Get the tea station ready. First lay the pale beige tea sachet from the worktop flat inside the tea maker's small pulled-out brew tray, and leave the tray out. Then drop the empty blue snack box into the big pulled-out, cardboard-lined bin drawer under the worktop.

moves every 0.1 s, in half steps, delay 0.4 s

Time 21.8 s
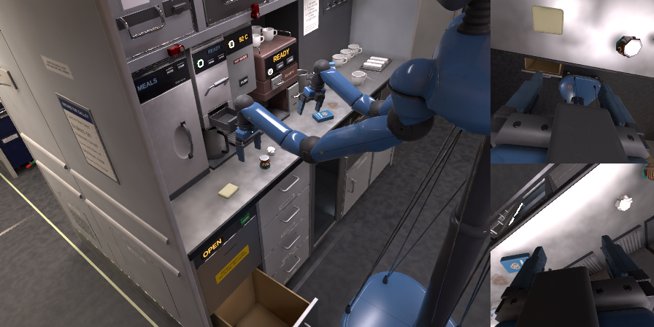C537 R554723636476597508413482454094e622699582 L483721554500600500564500576094e542686505

hold
R500504500 L500504500
R500514500e500514500 L500514500e500514500
R502528500e500530500 L502528500e500532500
R502540500e500542500 L502540500e500542500
R500550500e502544498 L500550500e502544498
R500550500e502542498 L498550500e502542498
R500542500e500540500 L500542500e500540500
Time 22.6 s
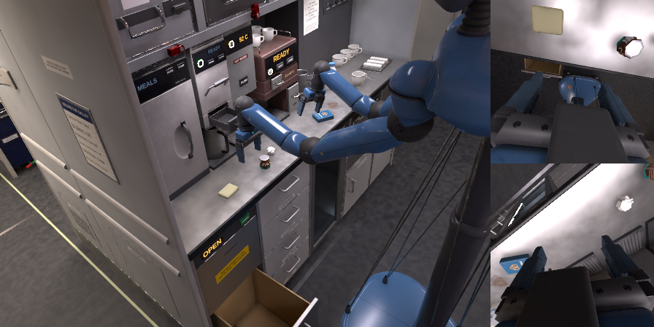C537 R554726636476597508413482454094e622700582 L483724554500600500564500576094e542687505

R500536498e500540500 L502536498e500540500
R500536498e500540500 L502536498e500540500
R500538500e500540500 L500538500e500540500
R500540500e500542500 L500540500e500540500
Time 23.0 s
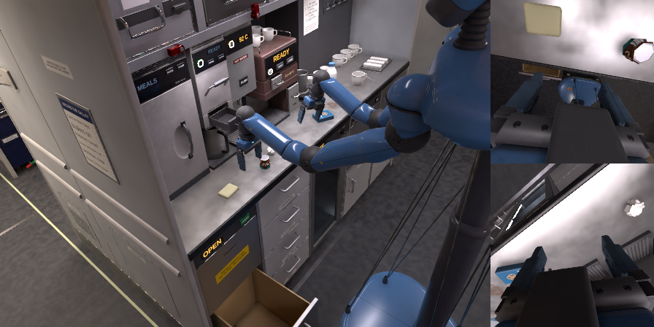C537 R554736637476597508413482454094e622709582 L483734554500600500564500576094e542696505

R500540500e500540500 L500540500e500540500
R502538500e500540500 L500538500e500540500
R502538500e500540500 L500538500e500540500
R500534500e498540502 L502534500e500540500
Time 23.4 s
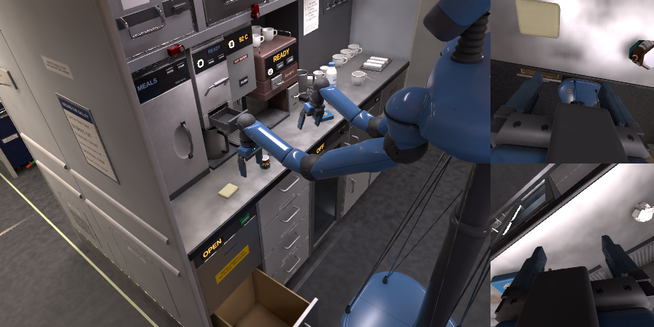C537 R554745636476597508413482454094e622718582 L483743554500600500564500576094e542705505

R500524500e496534502 L502522500e498534502
L500508500
hold
hold
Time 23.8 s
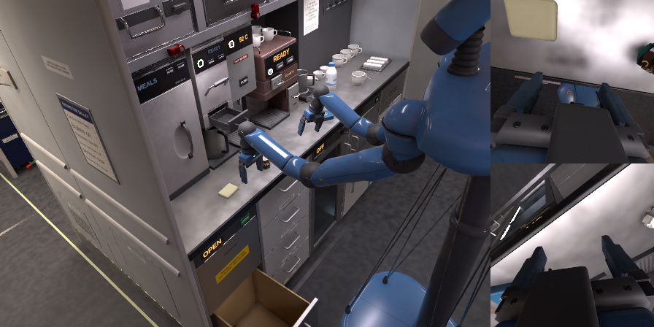C537 R554754636476597508413482454094e622727582 L483752554500600500564500576094e542714505

hold
hold
L496502500500496504496
L492502502500492508500
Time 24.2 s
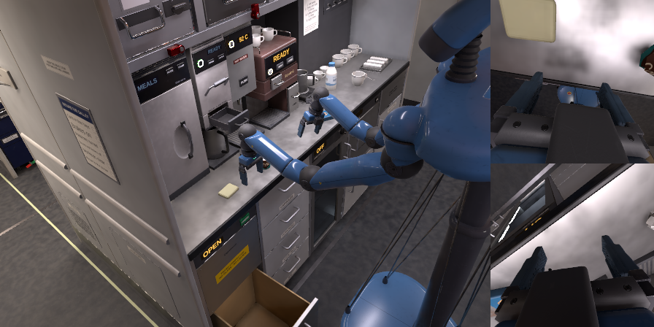C537 R554755637476597508413482454094e622731582 L483754554500600500564500576094e542718505

L486502505499486514500
L480502505499478518500
L476502505499474522500
L474502508500474526500
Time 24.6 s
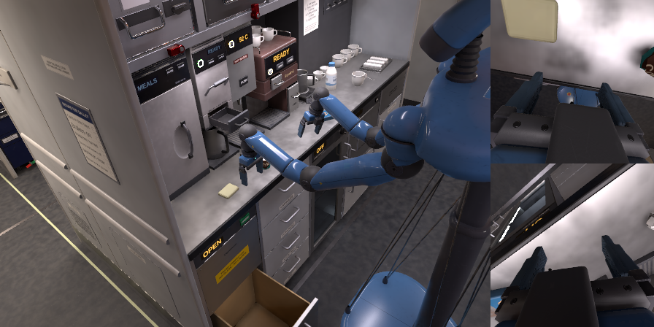C537 R554756637476597508413482454094e622731582 L483754554498600500563501578094e542719505

L474500508500472526500
L474500504500472526500
L474500504500472526500
L476500503502472526500
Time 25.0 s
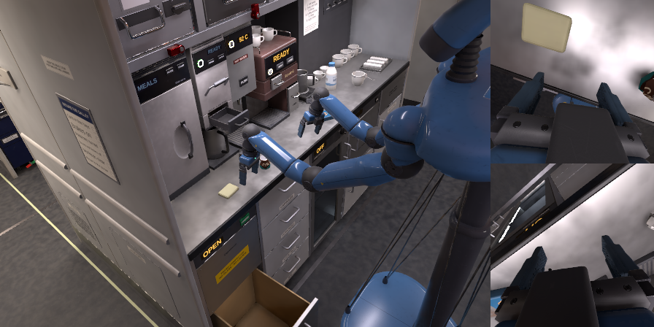C537 R554756637476597508413482454094e622731582 L478754556484599498548510587090e544720506

L476500501502474526500
L478502499500474526500
L480500499502472526500
L480500499502472526500
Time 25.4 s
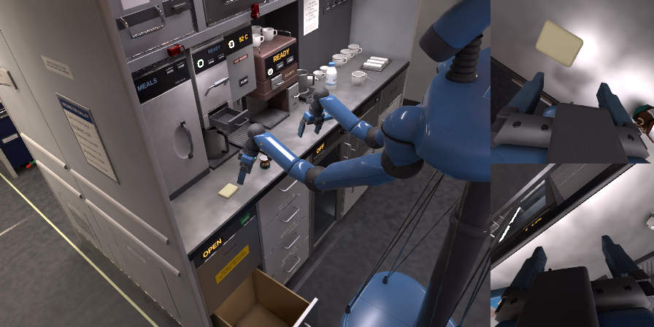C537 R554756637476597508413482454094e622731582 L472755557466594492526517595090e547721507

L480498499502472526500
L480496497504472526500
L482496495503472524500
L482498493503472524500
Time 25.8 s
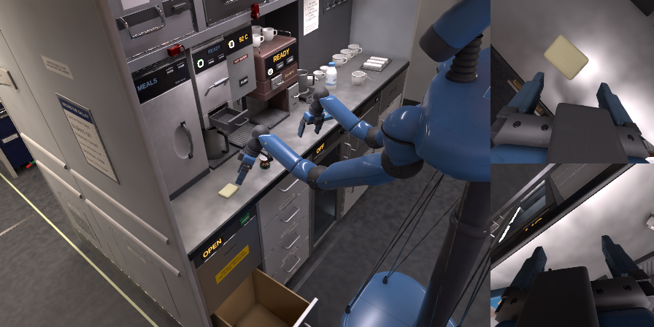C537 R554756637476597508413482454094e622731582 L467755557451585484501519598090e550722509

L484500493505470522500
L486502493509470519500
L488504493509472517500
L492508492509474513500
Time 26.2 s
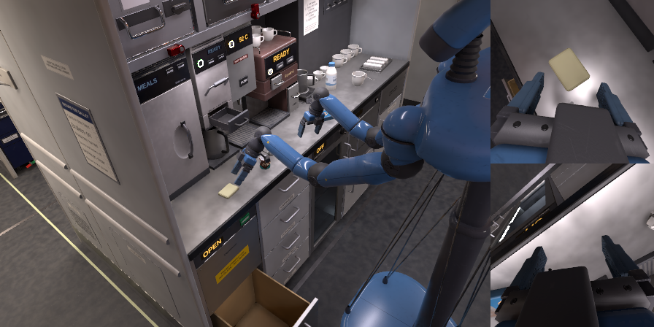C537 R554756637476597508413482454094e622731582 L463754556440576474477515596090e551721512

L496506494507480510500
L498504494504488508500
hold
hold
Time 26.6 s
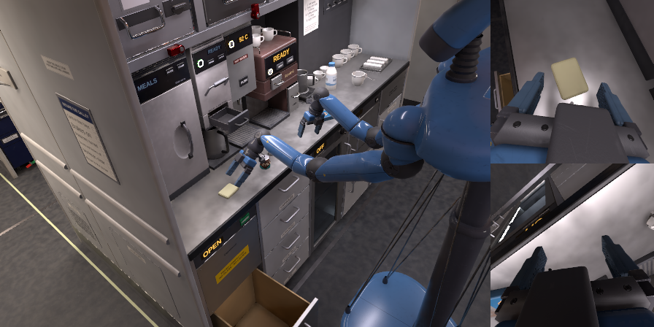C537 R554756637476597508413482454094e622731582 L460755555437569464455505589090e549716514

L500500500
hold
hold
L498504498
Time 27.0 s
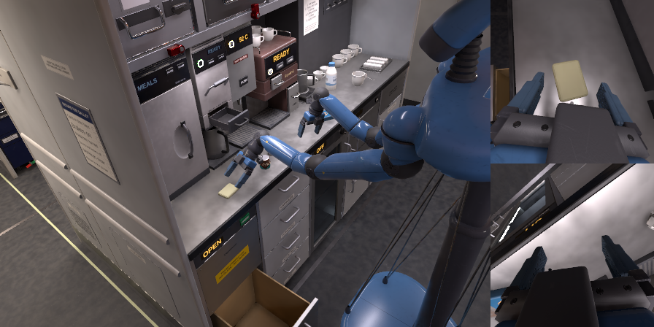C537 R554756637476597508413482454094e622731582 L459756554436567461448500585090e549714516

L494510494500498500500
L485518489
L481526485
L479530485
L479530487
L483522489
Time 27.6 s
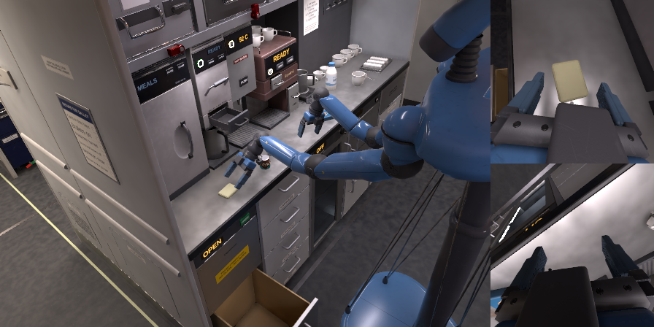C537 R554756637476597508413482454094e622731582 L459757553437567461447500585090e548713516

L490512493
hold
L500502500
L502500500500500498460
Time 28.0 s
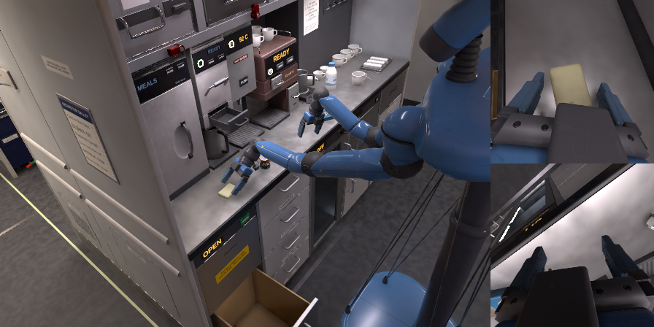C537 R554756637476597508413482454094e622731582 L454764550437567460447500585090e544709516

L502498500500500498460
L500498500500500500460
hold
L500500500500500500475
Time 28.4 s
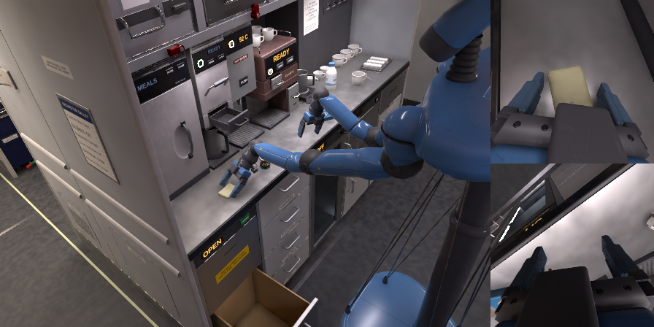C537 R554756637476597508413482454094e622731582 L453766549437567461447500585090e543708516

hold
L500498500500500500497
hold
hold
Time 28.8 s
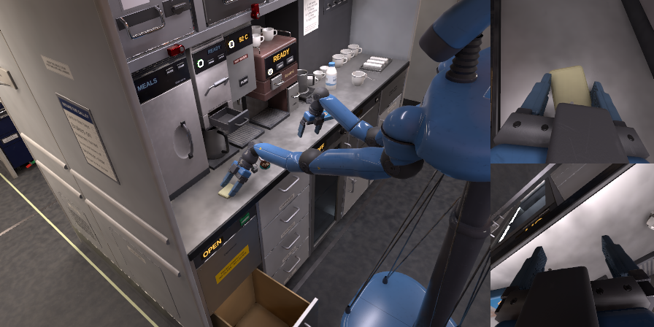C537 R554756637476597508413482454094e622731582 L453766549437567461447501585060e543707516

hold
L500488500
L500474500500502500500
L496450502502506500500
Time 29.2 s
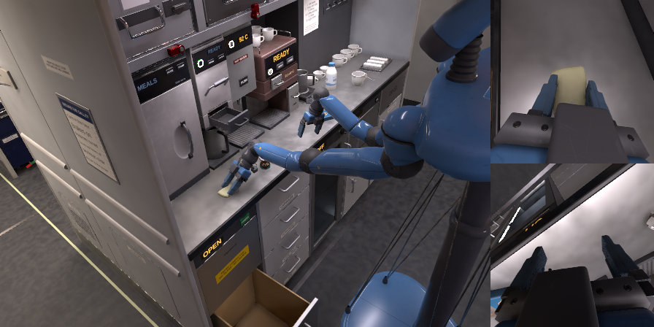C537 R554756637476597508413482454094e622731582 L453766549437567461447501585048e543707516

L492430504502512500500
L490412507502520500500
L488402509502526500500
L490394509502528500500
L495392510500526498500
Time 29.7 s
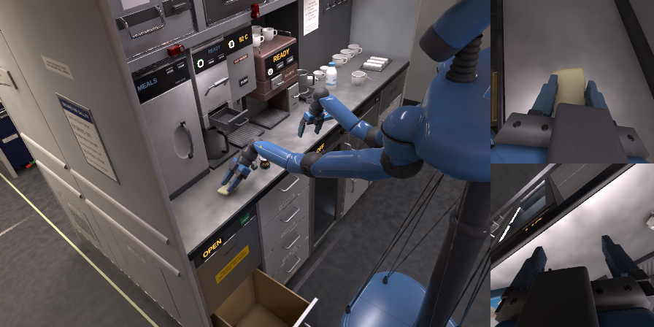C537 R554756637476597508413482454094e622731582 L452760550437567462449500586048e544711514

L499392514500524496500
L497390518502524494500
L493392524500524494500
L490396531500524496500
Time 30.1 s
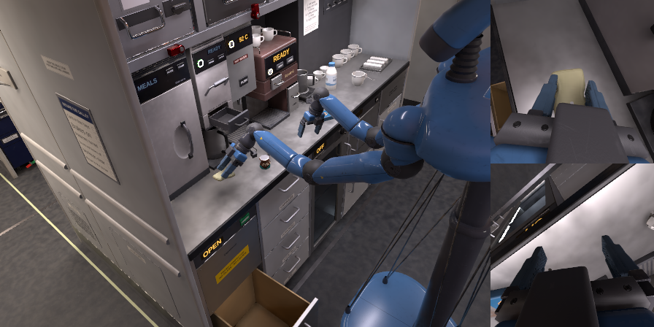C537 R554756637476597508413482454094e622731582 L450739552431568476465499594048e545716511

L486400541500526496500
L483404549500528496500
L485412559500532498500
L496424566500534498500
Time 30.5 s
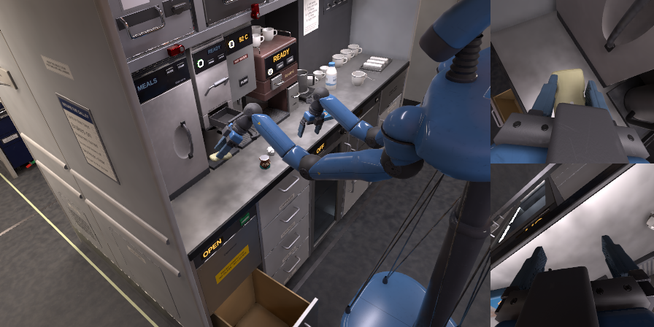C537 R554756637476597508413482454094e622731582 L449715556431571489484499599048e541709513

L514436569498536496500
L534448566498536494500
L548464561498536494500
L554478559496538494500
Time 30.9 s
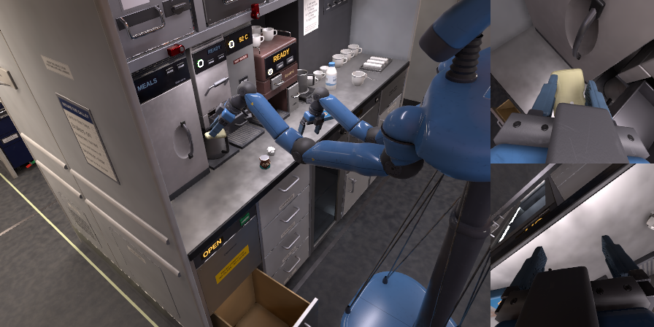C537 R554756637476597508413482454094e622731582 L446694567432573504505500600048e536693517

L544496561498538494500
L528512568500536496500
L510526574502532498500
L498536570504528500500
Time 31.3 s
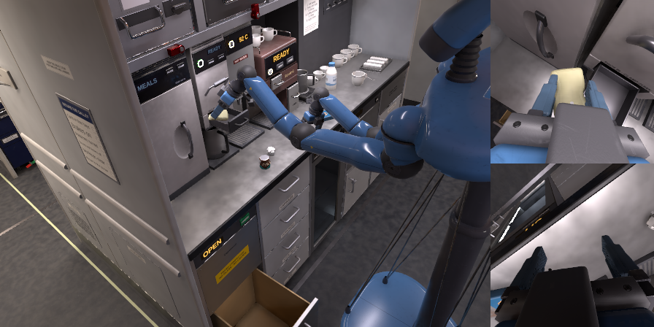C537 R554756637476597508413482454094e622731582 L452683581438576520532501595048e536681521

L493532553504520500500
L494524532504510502500
L495510514502504502500
hold
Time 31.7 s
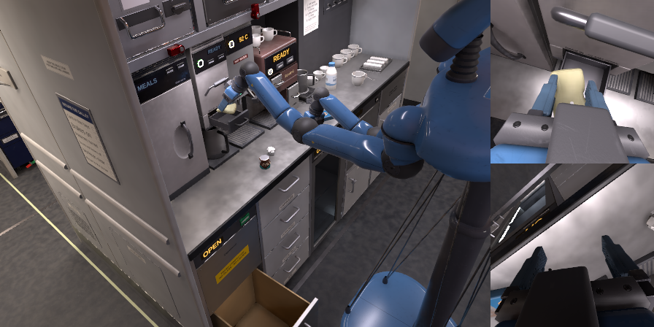C537 R554756636476597508413482454094e622731582 L459685596448578535556501583048e537677524

hold
hold
hold
hold
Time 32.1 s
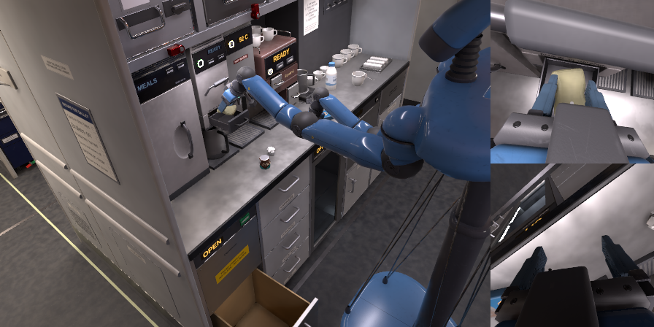C537 R554756637476597508413482454094e622731582 L458691605451577541564500577048e537671524

L500506500
L502516500
L502528498
L502540498
L500546498
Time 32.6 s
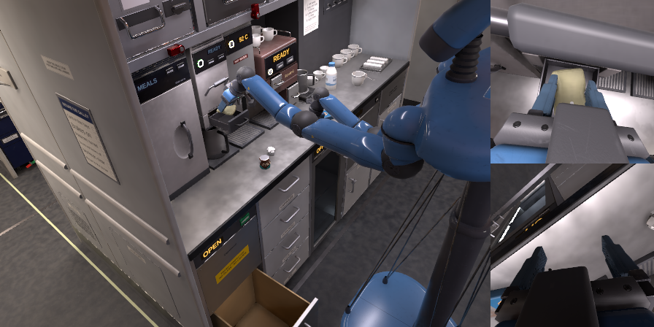C537 R554756637476597508413482454094e622731582 L457690604451577541564500577048e537671524

L502544500
L502532498
L502520498500500500524
hold
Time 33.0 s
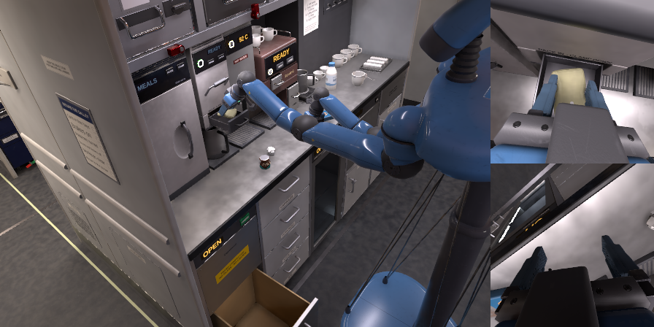C537 R554756637476597508413482454094e622731582 L458696604451577541564500577048e538676524

L500502500
hold
hold
hold
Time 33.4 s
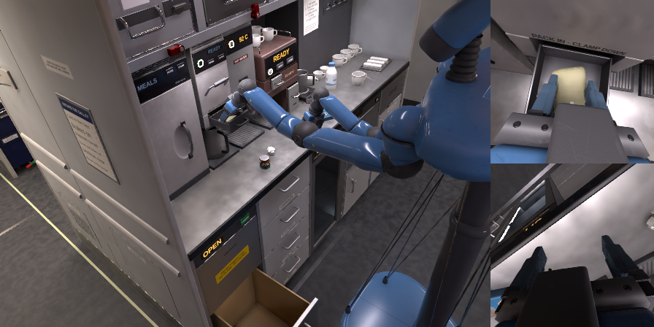C537 R554756637476597508413482454094e622731582 L458704604451577541564500577048e538682523

hold
hold
hold
R504494506496506502500 L502490498
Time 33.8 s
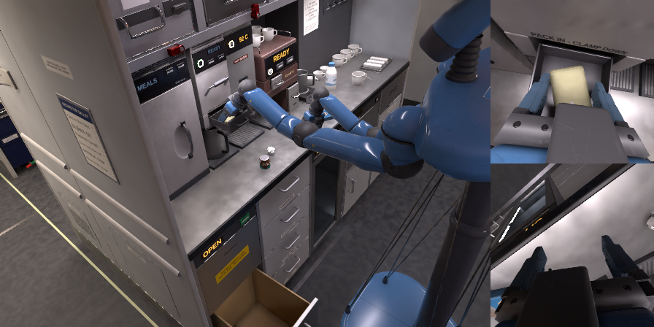C537 R554756637476597508413482454094e622731582 L458704604451577541564500577072e538682523

R509490515490512505500 L504478496
R516482529482520507500 L508458494
R525474543475530512500 L509442489
R534464558467540514500 L509432475500500502500
R538456568463546516500 L505428458502498502522
R540452570461550514500 L498428440502496504500
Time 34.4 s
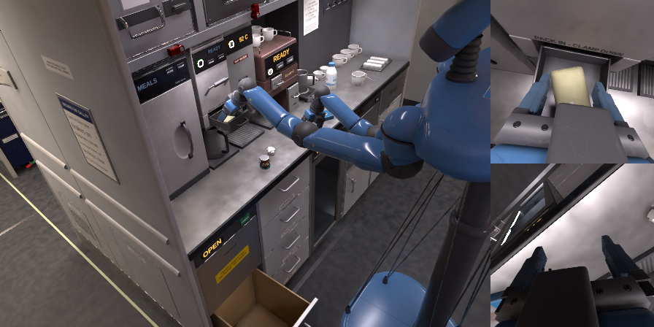C537 R555754639474596505411478460094e622731584 L458701604451577541564500577072e538682523

R542452570459550512500 L490432426502496504500
R544452571461550512500 L483432423502494506500
R544450571461552512500 L477428423504492506500
R546450571461552510500 L475426425504492506500
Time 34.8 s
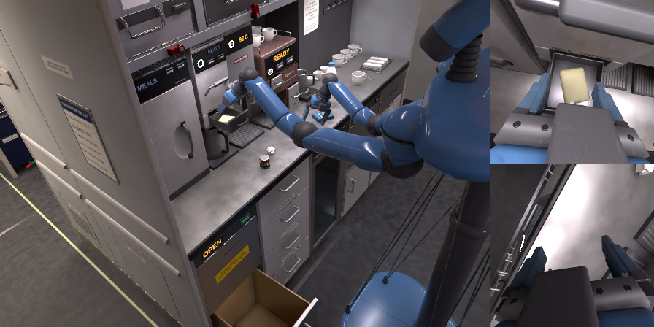C537 R563745654461591489408461504094e628721599 L459684595449575542563500577072e536682522

R548450571460552508500 L476424427504494506500
R548448571462552506500 L478424427504494506500
R550448571462552504500 L477424425504492506500
R550448569464552502500 L477424425504492506500
